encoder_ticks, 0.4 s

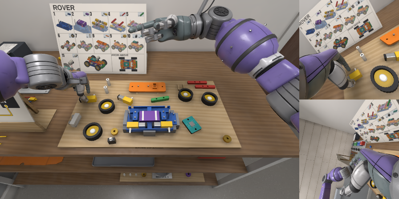R joints 97 26 -55 63 144 -76 36, 542 13 1103, -71 67 20, 58 73 -35, 52, tips 15 1 124, 15 92 125, 7 44 75, -10 41 66. L joints 130 59 -121 113 46 -54 80, 541 247 851, 0 0 -100, -99 -10 0, 16, tips 15 -25 124, 15 -69 126, 6 -43 74, -10 -41 66. Torso joints 380. Base. Head 0 50. Camera 179 0 1255, 64 0 -77, 0 -100 0
3154,2340,1428,2766,3686,1188,2462,52,15,1,124,15,92,125,7,44,75,-10,41,66,3528,2721,670,3339,2570,1435,2956,16,15,-25,124,15,-69,126,6,-43,74,-10,-41,66,380,0,0,2048,2049,2617

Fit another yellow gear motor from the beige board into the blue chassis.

3154,2340,1428,2766,3686,1188,2461,51,15,1,124,15,92,125,7,44,74,-10,41,65,3497,2711,673,3327,2538,1437,2987,6,15,-30,125,16,-59,126,6,-43,74,-10,-41,66,380,0,0,2048,2049,2617
